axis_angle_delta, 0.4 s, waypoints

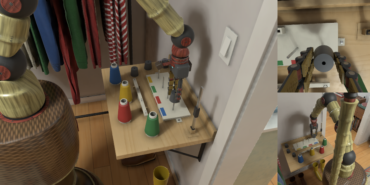R 636 -93 112, 1 0 -100, -16 -99 0, 42. Base. Camera 221 -722 786, 27 69 -67, 93 -37 0

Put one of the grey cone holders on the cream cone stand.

position: 0.0 0.0 -1.4; gripper: 3.3
base: 0.0 0.0 0.0
